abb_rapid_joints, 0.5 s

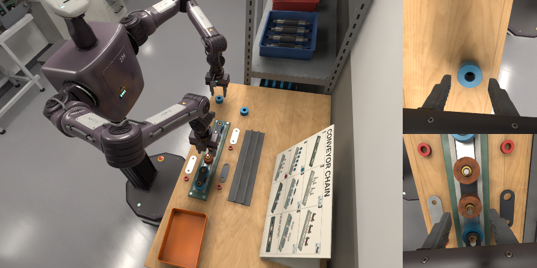R joints 102 21 -116 101 -67 7 78, 449 -65 90, 0 0 -100, 100 1 0, 54. L joints 96 68 -116 115 -70 -6 46, 392 307 55, 0 -1 -100, -100 -1 0, 54. Torso joints 799. Base. Camera 692 -545 944, -28 53 -80, 94 31 -12
T_ROB_R: MoveAbsJ [102.2,21.1,-115.6,101.1,-67.0,6.9,78.4], vmax, fine, tool0;
T_ROB_R: g_MoveTo 54.0;
T_ROB_L: MoveAbsJ [96.3,68.3,-115.9,115.3,-70.5,-6.4,46.0], vmax, fine, tool0;
T_ROB_L: g_MoveTo 54.2;
Set_torso [799.3];
Set_base [0.0,0.0,0.0];

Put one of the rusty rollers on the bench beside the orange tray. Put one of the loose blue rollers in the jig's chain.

T_ROB_R: MoveAbsJ [98.8,20.1,-117.2,98.8,-64.8,4.3,77.2], vmax, fine, tool0;
T_ROB_L: MoveAbsJ [93.4,67.1,-116.7,113.4,-67.4,-8.0,44.9], vmax, fine, tool0;
Set_base [0.1,0.2,0.0];
